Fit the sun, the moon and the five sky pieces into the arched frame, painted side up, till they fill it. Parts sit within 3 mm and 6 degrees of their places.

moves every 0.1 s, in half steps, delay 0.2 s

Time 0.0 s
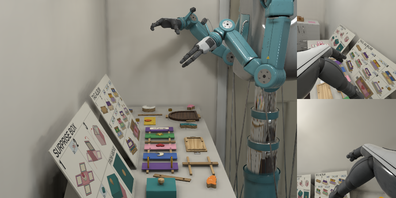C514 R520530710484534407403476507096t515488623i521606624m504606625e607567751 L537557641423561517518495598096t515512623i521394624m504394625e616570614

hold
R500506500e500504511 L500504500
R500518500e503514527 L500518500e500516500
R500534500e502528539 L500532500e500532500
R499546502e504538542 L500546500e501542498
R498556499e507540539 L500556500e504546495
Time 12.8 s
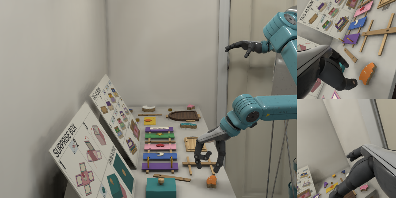C514 R609561731424534444436476573096t515488623i521606624m504606625e718591718 L545624528489599487587503451026t515482624i515425625m506456574e634576547

hold
L505512504
L508522507
L515530512
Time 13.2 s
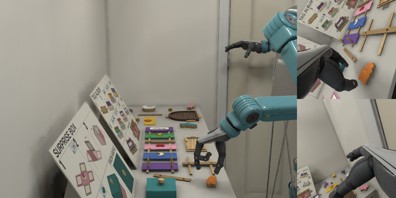C514 R609561731424534444436476573096t515488623i521606624m504606625e718591718 L545626528490599487587502451027t515483624i515424625m506456574e635576547

L517532517
L515532516500498500500
L510528512
L506522507
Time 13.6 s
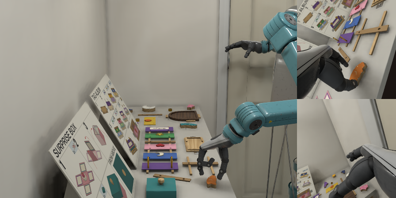C514 R609561731424534444436476573096t515488623i521606624m504606625e718591718 L548632531490599486587502451027t515483624i515424625m506456574e637579551

L504516501
hold
L500502500
hold
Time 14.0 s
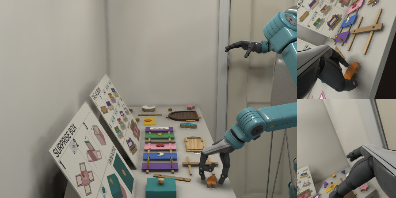C514 R609561731424534444436476573096t515488623i521606624m504606625e718591718 L549636532490599486587502451027t515483624i515424625m506456574e638580552

Lt500494500i500505500
L500500500t500489500i500510500
Lt500488500i500511500
Lt500496500i500505500
Lt500498499i500503499m500500499
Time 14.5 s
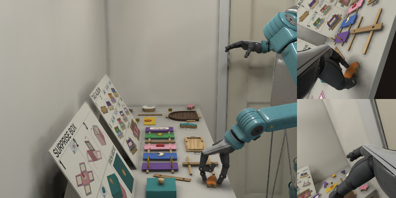C514 R609561731424534444436476573096t515488623i521606624m504606625e718591718 L549636532490599486587502451015t515474624i515432625m506456574e638580552

Lt501493498i501507498m500500497
Lt501488497i501510497
Lm500500497
Lt501488497i502511497m500500497
Lm500500497
Lm500500497
Lm500500497
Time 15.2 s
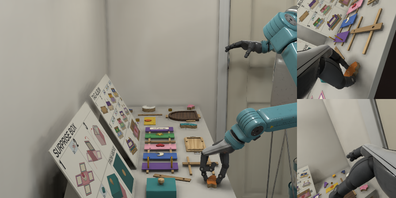C514 R609561731424534444436476573096t515488623i521606624m504606625e718591718 L549636532490599486587502451013t515473624i516433625m506456569e638580552

hold
L500496500m500500497
L499480502
L498458506m500500497
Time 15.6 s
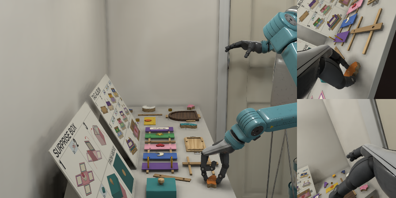C514 R609561731424534444436476573096t515488623i521606624m504606625e718591718 L549635532490599486587502451013t515473624i516433625m506456566e638580552

L492440522e505490493
L482432542500502500500e502494494
L474440569500504500500
L467452588
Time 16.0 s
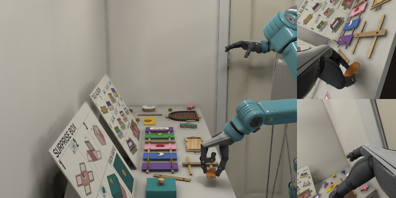C514 R609561731424534444436476573096t515488623i521606624m504606625e718591718 L547624537489598486587502451013t515473624i516433625m506456563e639578551

L466466598500504500500
L464476602
L468482603502504501500
L467484605502504501500e459530525
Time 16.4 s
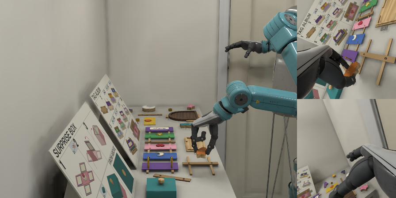C514 R609561731424534444436476573096t515488623i521606624m504606625e718591718 L541617554489598486586502449013t515473624i516433625m506456563e635580551

L471488607502504501500
L471490607502504501500
L474494605500504500500
L475496606500504500500
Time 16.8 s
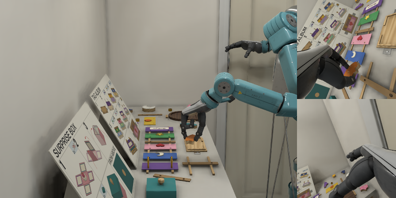C514 R609561731424534444436476573096t515488623i521606624m504606625e718591718 L535614576489598487585503447013t515473624i516433625m506456563e625586557

L479496609
L480496610502504501500
L483496609
L484498607500504500500e449524562
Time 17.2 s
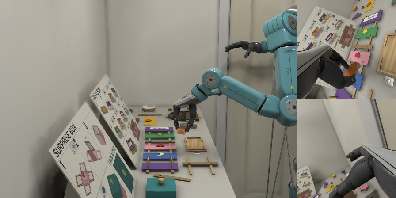C514 R609561731424535444436476573096t515488623i521606624m504606625e718591718 L530613599489598487584502445013t515473624i516433625m506456563e614592565

L485500610500504500500
L489502611
L491502610500504500500
L494502609
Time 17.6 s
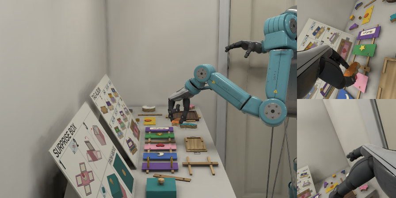C514 R609561731424535444436476573096t515488623i521606624m504606625e718591718 L526612622488598487582502443013t515473624i516433625m506456563e603596579

L494502609502504501500
L495504611502504501500
L499504611
L501506611502504501500e466490562
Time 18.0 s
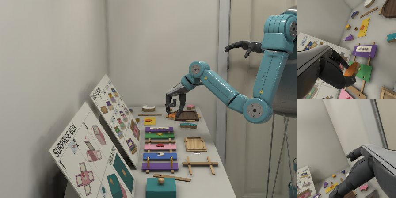C514 R609561731424535444436476573096t515488623i521606624m504606625e718591718 L525613646488598487581502441013t515473624i516433625m506456563e596597595

L502506610502504501500e463486554
R500500500 L503508608502504501500e460480551
L508510610502504501500e468478558
L509510608500504500500e464474557
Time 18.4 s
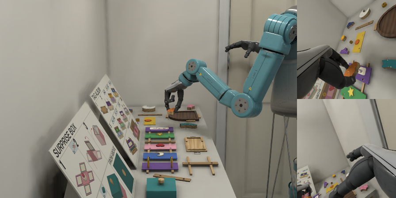C514 R609561731424535444436476573096t515488623i521606624m504606625e718591718 L525614669487598488579503439013t515473624i516433625m506456563e589594608

L511512609e458468555
L512516607502504501500e461464558
L513518607e466458562
L516522606503504499500t502488497i501511497m500499500e467452567
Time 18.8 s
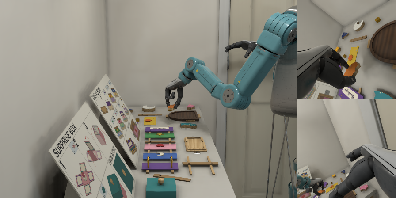C514 R609561731424534444436476573096t515488623i521606624m504606625e718591718 L527617692487598487578502437013t515473624i516433625m506456563e581588621

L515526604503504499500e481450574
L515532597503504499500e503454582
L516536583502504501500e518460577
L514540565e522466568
